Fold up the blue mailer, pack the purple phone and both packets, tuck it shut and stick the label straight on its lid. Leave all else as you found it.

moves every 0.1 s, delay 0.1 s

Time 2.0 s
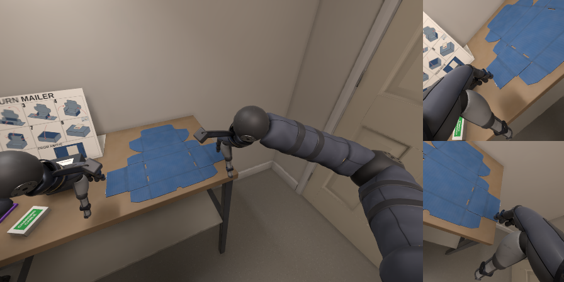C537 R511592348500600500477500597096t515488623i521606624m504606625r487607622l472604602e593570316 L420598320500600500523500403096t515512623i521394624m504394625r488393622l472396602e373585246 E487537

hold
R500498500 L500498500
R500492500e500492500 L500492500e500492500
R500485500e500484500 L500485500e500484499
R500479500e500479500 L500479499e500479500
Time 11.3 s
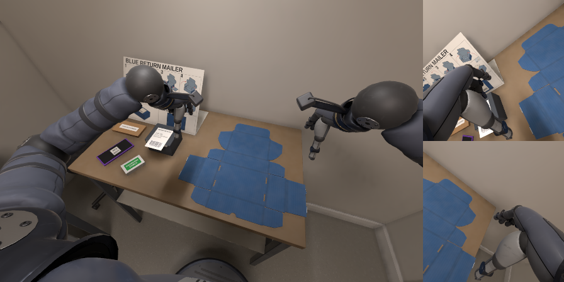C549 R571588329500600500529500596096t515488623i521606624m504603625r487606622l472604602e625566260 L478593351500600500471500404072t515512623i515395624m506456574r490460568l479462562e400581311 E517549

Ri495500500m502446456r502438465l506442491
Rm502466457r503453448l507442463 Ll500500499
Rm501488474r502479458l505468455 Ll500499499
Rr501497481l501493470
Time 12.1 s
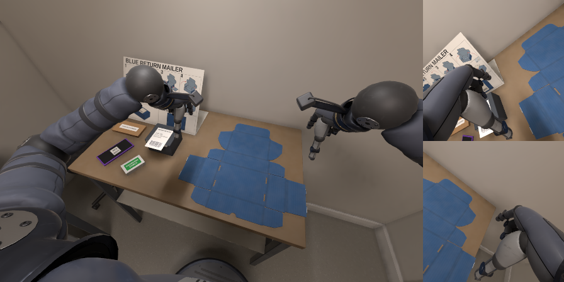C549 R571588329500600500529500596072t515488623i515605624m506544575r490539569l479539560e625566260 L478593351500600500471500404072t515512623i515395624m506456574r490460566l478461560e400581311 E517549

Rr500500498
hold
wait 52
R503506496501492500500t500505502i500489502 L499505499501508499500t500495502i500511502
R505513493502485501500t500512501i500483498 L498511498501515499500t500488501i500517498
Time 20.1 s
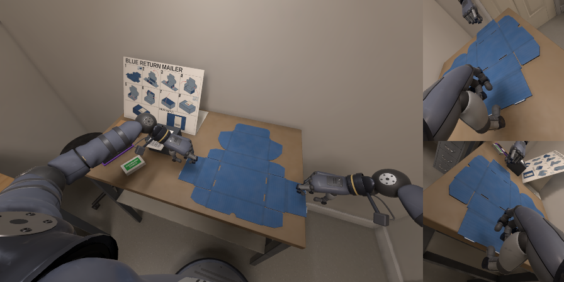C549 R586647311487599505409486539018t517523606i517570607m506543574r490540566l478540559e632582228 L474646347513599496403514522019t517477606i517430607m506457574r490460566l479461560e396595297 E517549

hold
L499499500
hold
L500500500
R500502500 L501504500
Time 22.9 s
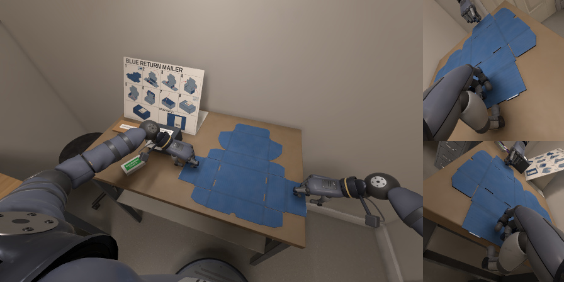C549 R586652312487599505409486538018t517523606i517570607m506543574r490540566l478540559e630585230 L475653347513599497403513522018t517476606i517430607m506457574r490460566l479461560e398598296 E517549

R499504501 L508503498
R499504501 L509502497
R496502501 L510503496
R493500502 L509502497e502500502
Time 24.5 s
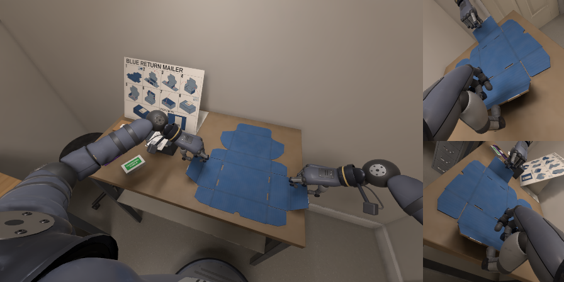C549 R579640317487599506409486538019t517523605i517570607m506543574r490540566l478540559e631583234 L486640346513599498403513522018t517476604i517430607m506457574r490460566l479461560e401596302 E517549

L504505500t499496501
R500501500500500500500t500502501 Lt500502502
Rt500497502 Lt500506502
Rt501495502 Lt500506502
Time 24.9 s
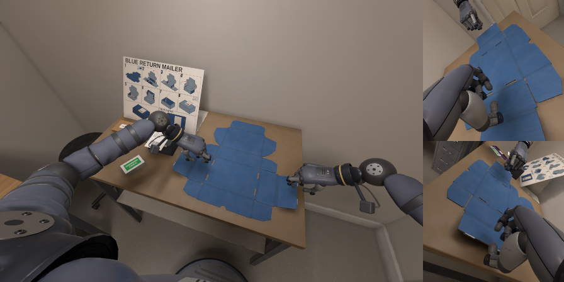C549 R577641316487599505409486538012t516529604i517570607m506543574r490540566l478540559e630583234 L487641345513599497403514522012t517470604i517430607m506457574r490460566l479461560e401597301 E517549

R500500499
R500500499t500497501 L500499500
hold
hold
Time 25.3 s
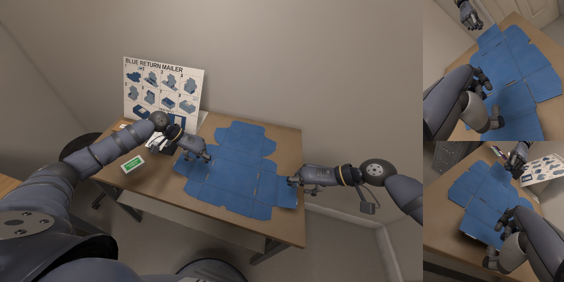C549 R578641316487599505409486538017t517525606i517570607m506543574r490540566l478540559e630583233 L487641345513599497403514522018t517476606i517430607m506457574r490460566l479461560e401597301 E517549

hold
hold
R503498523500503500500 L514496515500496502500
R505496545500505500500 L528492531501492504500
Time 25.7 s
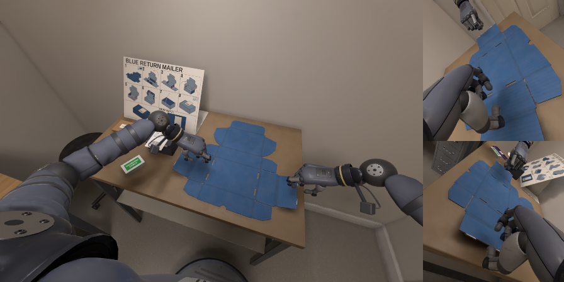C549 R578641316487599505409486538018t517524606i517570607m506543574r490540566l478540559e630583234 L487640345513599497403514522018t517476606i517430607m506457574r490460566l479461560e401597301 E517549

R506497554500506500500 L535492537501490504500
R506497554500506500500 L536494536501490504500
R505495552500507499500e481499541 L536498532501491504500
R505495551501507499500e479495542 L537502530501492503500
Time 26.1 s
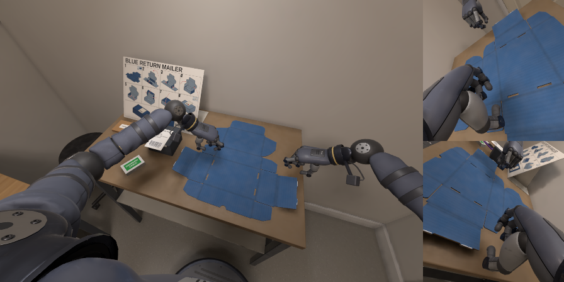C549 R580639337487599506412486546018t517524606i517570607m506543574r490540566l478540559e623586249 L501637359508600499401508509018t517476606i517430607m506457574r490460566l479461560e416597311 E517549

R506495552501506499500 L539505529501492503500
R505499552501506499500 L541507529501492503500
R502512544501505500500 L541507529501492503500
R499524533501504500500 L537507526501493503500
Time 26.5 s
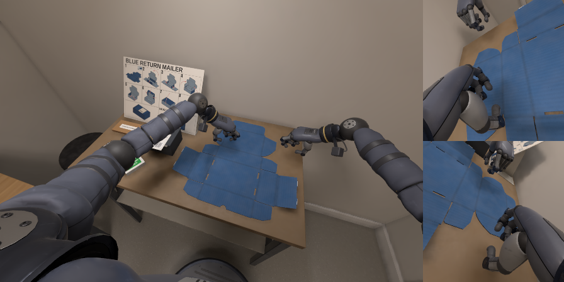C549 R582638361488599507417486554018t517524606i517570607m506543574r490540566l478540559e611584269 L518639373503600499400503497018t517476606i517430607m506457574r490460566l479461560e437595320 E517549

R498518517 L522504515
R499506505 L507501505
hold
R500500499
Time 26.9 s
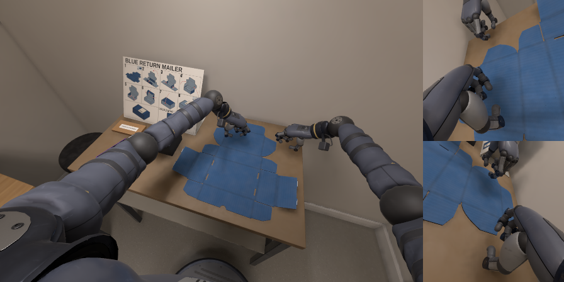C549 R582644370488599508419486557018t517524606i517570607m506543574r490540566l478540559e600584279 L528641380500600500400500491018t517476606i517430607m506457574r490460566l479461560e451591322 E517549

L500500500500499500500
L500501500
hold
R500501501
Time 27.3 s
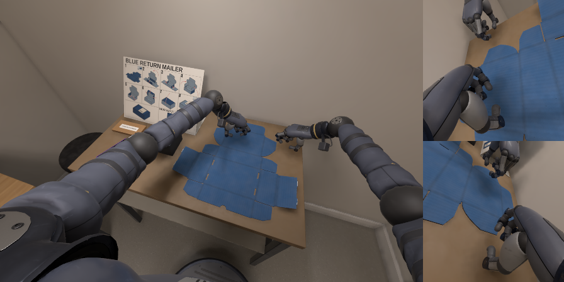C549 R582645370488599508419486557018t517524606i517570607m506543574r490540566l478540559e600584279 L528641380500600500401500490018t517476606i517430607m506457574r490460566l479461560e451592322 E517549

hold
hold
hold
Lt500501501i500499502
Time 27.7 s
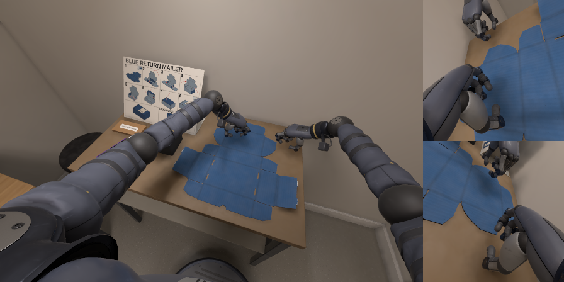C549 R582645370488599508419486557018t517524606i517570607m506543574r490540566l478540559e600584279 L528641380500600500401500490018t517476606i517430607m506457574r490460566l479461560e451592322 E517549

Lt501504507i500494509m499500508
Lt501516515i501481516m498492528
Lt500527516i503471514m499465545
Lt500530509i504473506m500440540
Lt498519502i506485500m500454521
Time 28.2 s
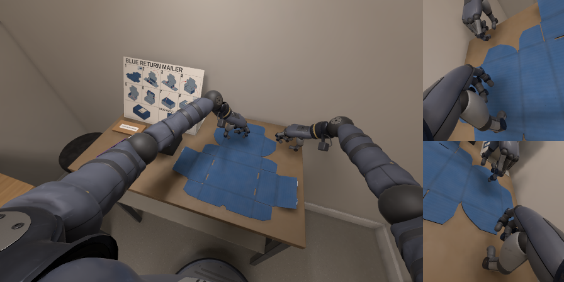C549 R582645370488599508419486557018t517524606i517570607m506543574r490540566l478540559e600584279 L528641380500600500401500490048t518491621i518409624m504448605r490460566l479461560e451592323 E517549

Lt498508499m502473503
Lt498503499m501489499
hold
hold
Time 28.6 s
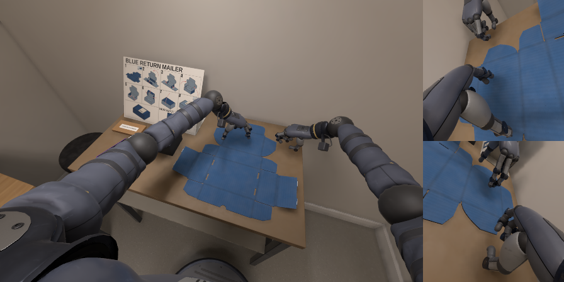C549 R582645370488599508419486557018t517524606i517570607m506543574r490540566l478540559e600584279 L528641380500600500401500490096t516510623i523394624m506398625r490460566l479461560e451592323 E517549

L501512500t500501500
L501524500
L500525500
L501519500
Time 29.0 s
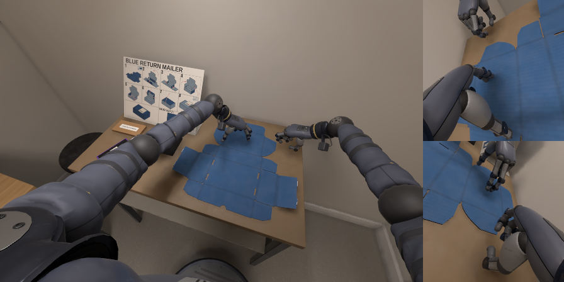C549 R582645370488599508419486557018t517524606i517570607m506543574r490540566l478540559e600584279 L528647380500600500401500490096t515512623i524394624m506394625r490460566l479461560e452593322 E517549

R501503499 L504513496
R502507500 L509512492499499502500m500498501
R502509502 L513512490498498502500
R502508502 L514512490m502497502
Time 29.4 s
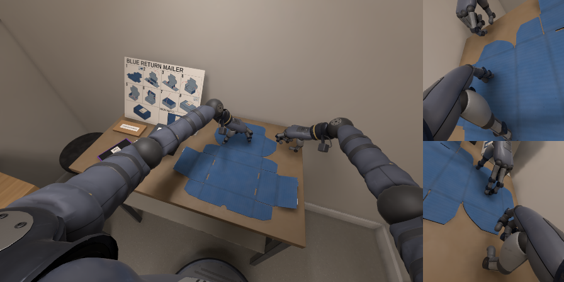C549 R583646370489599508419486557018t517524606i517570607m506543574r490540566l478540559e600585280 L531649380502600501401503489096t514514622i524394624m505396624r490460566l479461560e455595321 E517549

R502508501 L513512489499499503500t502497501m502496502e506501499
R502507501 L512512488t503497501m502495501
R502505501 L507512492498499503500t503497501m502495501
Lm502495501
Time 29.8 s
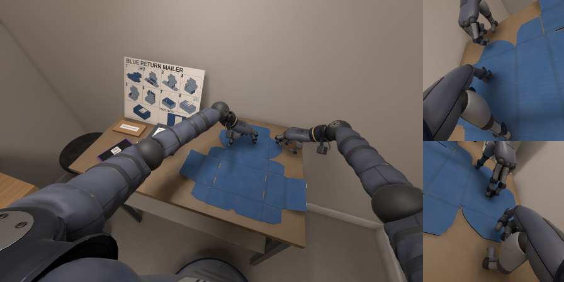C549 R583649370489599508419486557018t517524606i517570607m506543574r490540566l478540559e598585281 L537649377503600502401503486096t513513623i524394624m505395625r490460566l479461560e455595321 E517549

Lt504497501
hold
Lm501494500
hold
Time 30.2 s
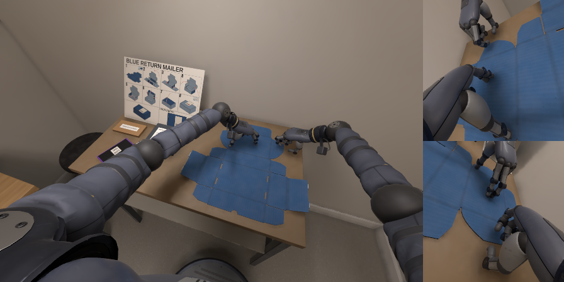C549 R583649370489599508419486557018t517524606i517570607m506543574r490540566l478540559e598586281 L537649376503600502401504485096t514513623i524394624m506395626r490460566l479461560e455596321 E517549

R502501502 Lt504497501
R502501503 Lt505497501m501496500
hold
Lt505497501m501497500
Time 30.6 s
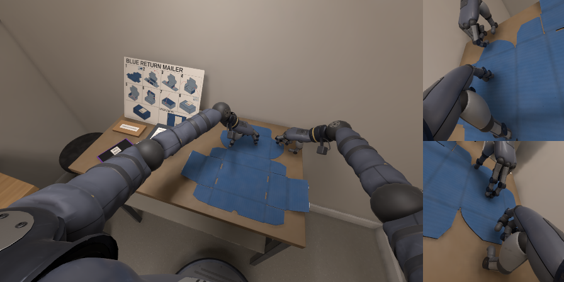C549 R583649370489599508419486557018t517524606i517570607m506543574r490540566l478540559e597585282 L537649376503600502401503486096t514512623i524394624m506392625r490460566l479461560e455596321 E517549

hold
hold
hold
R499508502499501500500 L500514498498501503500t505496501m501498501
R497513503499502500500 L500516499
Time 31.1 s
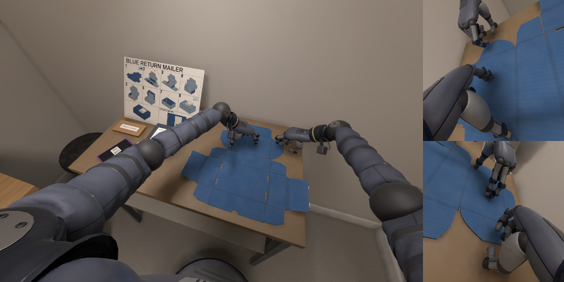C549 R583649371489599508419486557018t517524606i517570607m506543574r490540566l478540559e597585282 L537649376503600502401503486096t515512623i524394624m507392625r490460566l479461560e456596321 E517549

R498513503 L499518500498501503500m500498501
R499511503 L499520500m500499501
R500507504 L499521500498501503500
R498506504500500500500
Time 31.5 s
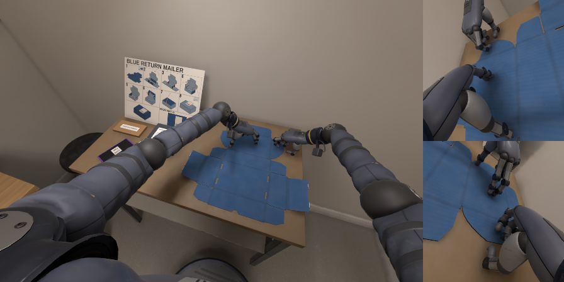C548 R582653372489599508420486558018t516524606i517570607m506543574r490540566l478540559e594586284 L538649378503600502401503487096t517512623i524394624m507392625r490460566l479461560e457595322 E517549

R495506505 Lt502496500m499499500
R494506505t501499501 L500521499t501496500m498499501
R492505506
R491504506 L501520499t501495501m498499502
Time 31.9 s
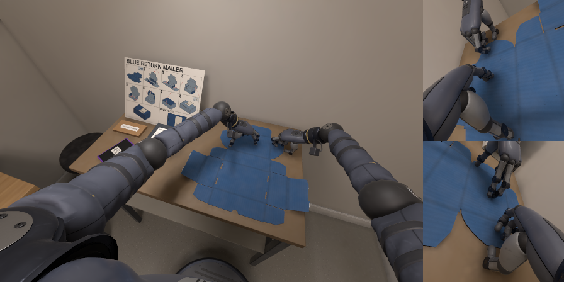C548 R580653373489599509420486558018t516524606i517570607m506543574r490540566l478540559e593586285 L538649378503600502401503488096t517513622i524394624m507393624r490460566l479461560e458595322 E517549

R491498505 L501520499t501495501
R491492505 Lt502495501
R490487506t503503499 Lt503494501
R488485507t504504498 L500521498t502493501
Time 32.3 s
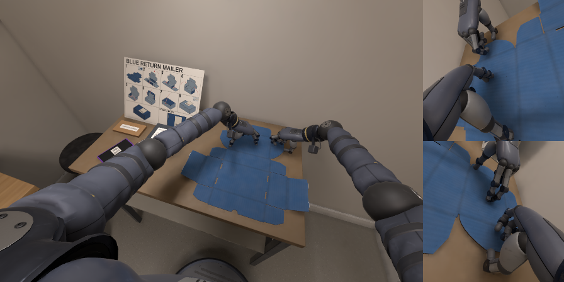C548 R578650373490599508420487558022t515520609i517570607m506543574r490540566l478540559e594586283 L538649378503600502401504488096t517514621i524394624m507395625r490460566l479461560e457595322 E517549

R485487508t504506497 L501521498
R484490508t505507496e503494501 Lm498496501
R486496507t505509496
Rt505509496 Lt501494502m499495501
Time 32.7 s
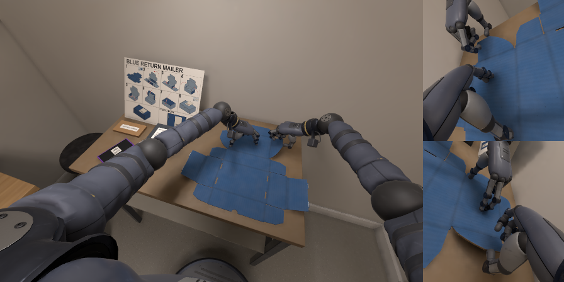C548 R575643375490599509420487558022t515520606i517570607m506543574r490540566l478540559e597584283 L538649378503600502401503488096t517513621i524394624m506396625r490460566l479461560e458595322 E517549

hold
Rt504507499 Lm499494501
hold
Rt503504501 Lm499492500
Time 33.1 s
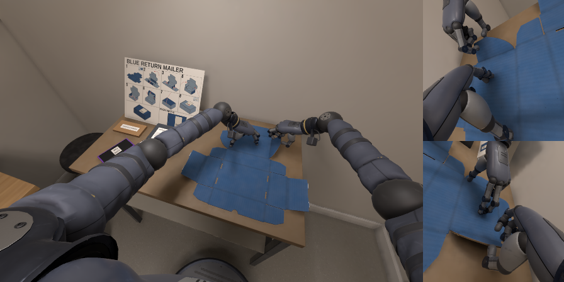C548 R574642375489599509420486558016t517525603i517570607m506543574r490540566l478540559e597583284 L538649378504600502401504488096t517514622i524394624m506396626r490460566l479461560e458595322 E517549

R501510502t503503502 Lt501494501
R508511500t502502504 Lm500491500
R516508497t502501504
R521501495t502500504
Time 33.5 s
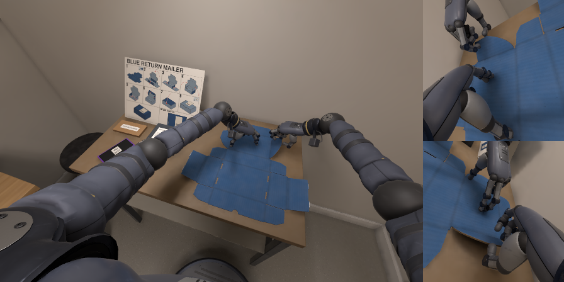C548 R577643374489599508420486558015t518527604i517570607m506543574r490540566l478540559e598584283 L539649378503600502401503488096t517512622i524394624m506395625r490460566l479461560e458595322 E517549

R523497496499501499500t499498502 L499507499t500495501m499491500
R520499496498501498500t498496500 L498485499
R517501496497501497500t498497499 L499469494502502502500
R515499494497501497500 L496464484509504500500t499502501m500504500
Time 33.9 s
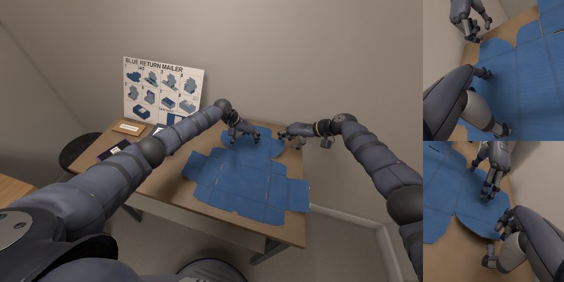C549 R584642369491599506420489559017t518525607i517570607m506543574r490540566l478540559e602583277 L537644375501600501401501488096t517508623i524394624m506386625r490460566l479461560e455594320 E517549

R513498492498501497500t499499500 L494477473512506498500t498503501m501507500
R513500492498501497500 L496490469514508497500t498504500
R514502494497501497500 L498499469515508497500
R515502495497501497500 L499502469515508497500m500501500
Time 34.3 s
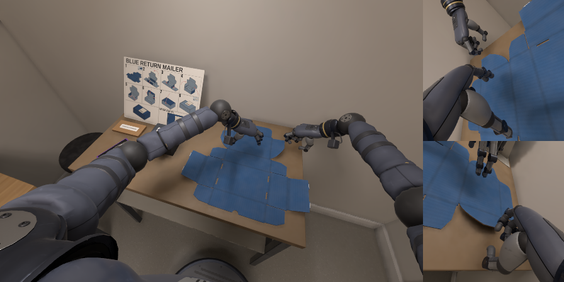C549 R591642367496600503421495561018t517524606i517570607m506543574r490540566l478540559e605582277 L536636365505598521400505499096t515511623i524394624m506393625r490460566l479461560e443597320 E517549

R515501494498501496500 L498502469515509497500
R514500493498501496500 L497501468515509497500
R514500494497501497500 L498500468515508497500
R514500494497501497500 L498501469515508497500
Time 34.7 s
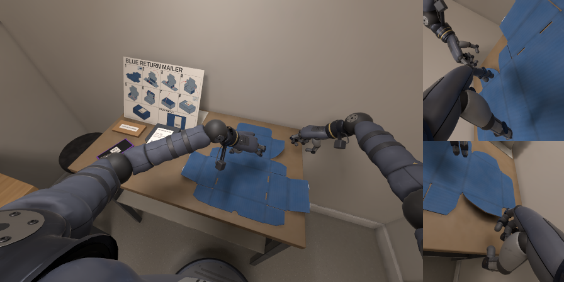C549 R598642364501600499422502562018t517524606i517570607m506543574r490540566l478540559e607580276 L535636352513590542401508513096t515512623i524394624m506393625r490460566l479461560e432602313 E517549

R514501495498501497500 L498501470515508497500
R515501494498501497500 L498501470516508497500
R515500493497501497500 L497503468516508497500
R514500494497501497500 L496506467515508497500
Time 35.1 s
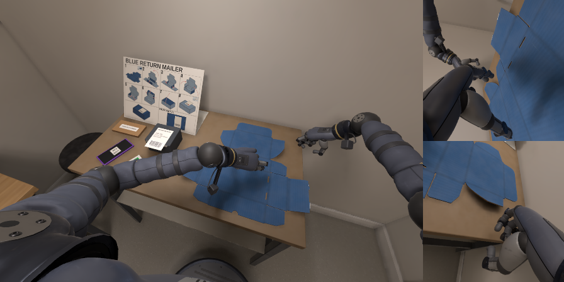C549 R605643361506600495423507563018t517524606i517570607m506543574r490540566l478540559e608579275 L535635339524576560404508527096t515512623i524394624m506393625r490460566l479461560e424608306 E517549

R513501494498501497500 L494515465512507498500
R514501494498501496500e505494498 L492527464509504499500
R511501495498501497500 L493524472505502499500
L497511487
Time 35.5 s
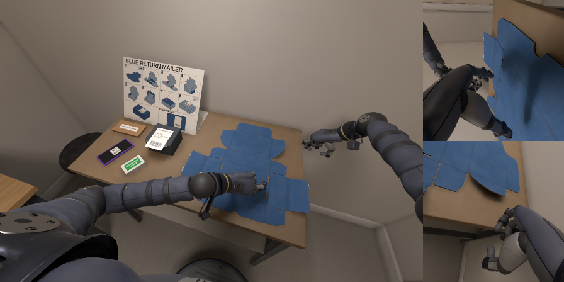C549 R611643358511599491424514564018t517524606i517570607m506543574r490540566l478540559e610577274 L532643324531565570407505536096t515512623i524394624m506393625r490460566l479461560e417614293 E517549

hold
hold
hold
hold
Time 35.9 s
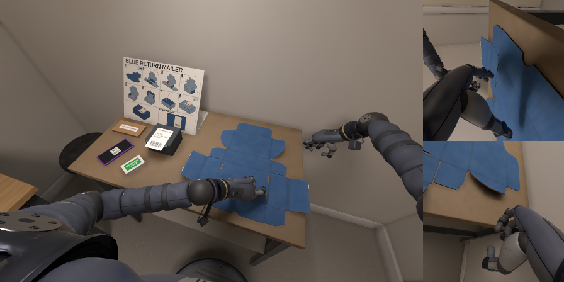C549 R612643358511599491425514564018t517524606i517570607m506543574r490540566l478540559e610577274 L532644322532564570407506537096t515512623i524394624m506393625r490460566l479461560e416616290 E517549

R500499499
R499498499 L500501501
R498499498
hold
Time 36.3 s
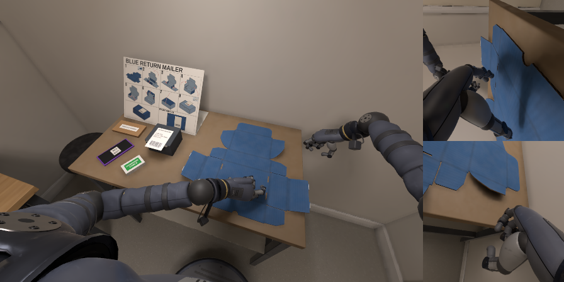C549 R611642358511599491425514564018t517524606i517570607m506543574r490540566l478540559e610577274 L532645323532564570407506537096t515512623i524394624m506393625r490460566l479461560e416616290 E517549

hold
R500499500
hold
Ri504493503
hold
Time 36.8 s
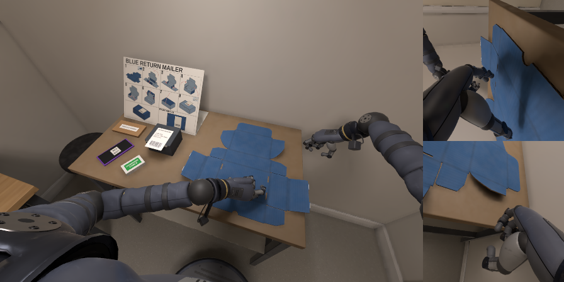C549 R611642357511599491425514564018t517524606i517570608m506543574r490540566l478540559e611577273 L532645323532564570407506537096t515512623i524394624m506393625r490460566l479461560e416616290 E517549

Ri503497503
Ri501506504
Ri501514504
Ri501515504
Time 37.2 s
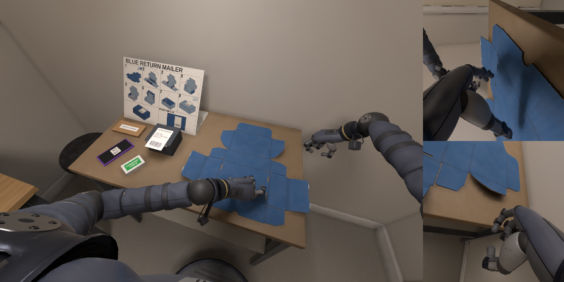C549 R611642357511599491425514564017t517524606i521569613m506543574r490540566l478540559e611577273 L532645323532564570407506537096t515512623i524394624m506393625r490460566l479461560e416616290 E517549

Ri501515502
Ri501516501
Ri501516500
Ri501516499
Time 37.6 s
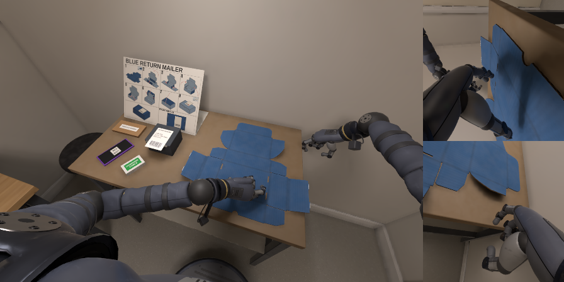C549 R611642357511599491425514564028t517524606i522589616m506543574r490540566l478540559e611577273 L532645323532564570407506537096t515512623i524394624m506393625r490460566l479461560e416616290 E517549

Ri501516497
Ri501516496
Ri502516495
Ri502515494
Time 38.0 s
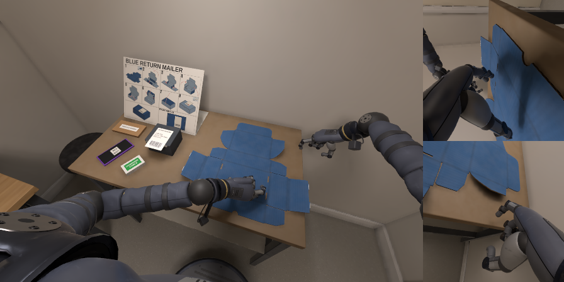C549 R611642357511599491425514564038t517524606i524610613m506543574r490540566l478540559e611577273 L532645323532564570407506537096t515512623i524394624m506393625r490460566l479461560e416616290 E517549

Ri501512495
Ri500508497
Ri500506498
Ri500505498
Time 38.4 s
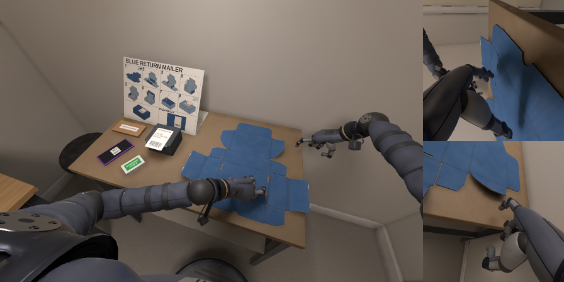C549 R611642357511599491425514564046t517524606i525625607m506543574r490540566l478540559e611577273 L532645323532564570407506537096t515512623i524394624m506393625r490460566l479461560e416616290 E517549

R499502501i501505498 L500502500
R495514507i501505498 L501510500
R490526512i501504498 L502518500
R486524512i500504498 L501520500
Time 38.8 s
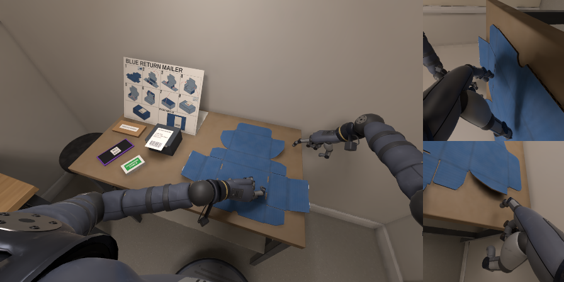C549 R609647360510599491425514564049t517524606i526632605m506543574r490540566l478540559e608578276 L532648323532564570407506537096t515512623i524394624m506393625r490460566l479461560e416616290 E517549

R485515509i500504498 L500517500
R483507505i500504498 L499515501t504499501
R480503503i500504498 L499513502t508498502i504500501
R479503499 Lt511498502i506500501
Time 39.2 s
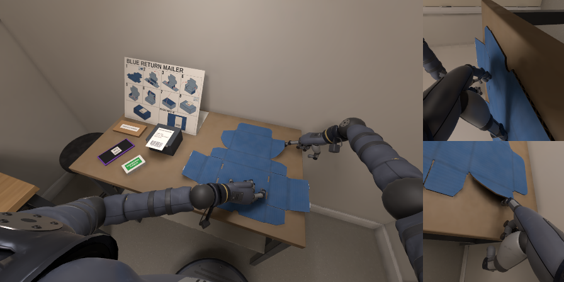C549 R603652363511599491425514564051t517524606i526637602m506543574r490540566l478540559e601580282 L533651323533563571407507537096t507513622i518394624m506393625r490460566l479461560e418618288 E517549

R479502494i501504497 Lt513498502
R481501489i502505496 Lt514498502i508500500
R482501486500499500500i504505495e519502483 Lt516497502i509500500
R483502485501498501500i504506492e518501482 Lt517497502i509500500
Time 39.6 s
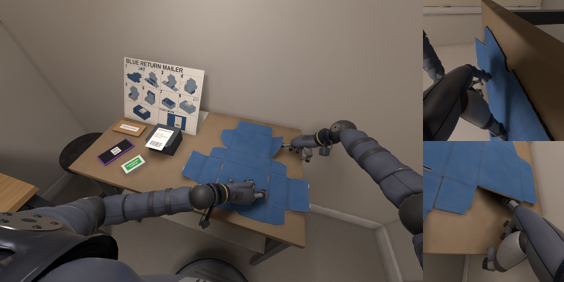C549 R593652359511599491425514564054t517524606i526643598m506543574r490540566l478540559e607583275 L533650323533562571407507537096t508514622i518395624m506393625r490460566l479461560e417618288 E517549

R483501486502496503500i504505492 Lt518496502i510499500
R485496494504494507500 Lt518495502
R486490502507491511500i503504495 Lt519495502i510499500
R485485503507488512500i503502497 L498514502t518493502i510498499
